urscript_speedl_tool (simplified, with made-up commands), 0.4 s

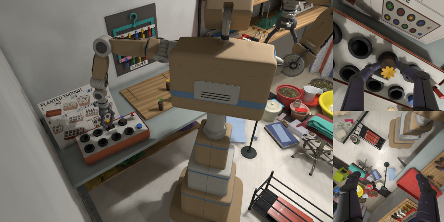R 548 599 1152, 0 100 0, -95 0 31, 126, tips 0 -74 146, 0 74 147. L -407 1023 1067, -1 100 0, 47 1 88, 31, tips 0 23 146, 0 -24 146. Base. Camera 1127, -4 66 75, 100 5 0

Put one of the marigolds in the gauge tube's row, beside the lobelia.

right: speedl(in_tool([-0.001, 0.000, 0.000, 0.00, 0.00, 0.00]), a=5)
right: rq_move(0)
right: set_thumb([0.000, 0.000, 0.000])
right: set_index([0.000, 0.000, 0.000])
left: speedl(in_tool([-0.009, 0.000, 0.020, 0.00, -0.02, 0.00]), a=5)
left: rq_move(192)
left: set_thumb([0.000, 0.035, 0.012])
left: set_index([0.000, -0.052, 0.016])
set_base([0.000, 0.000, 0.000])
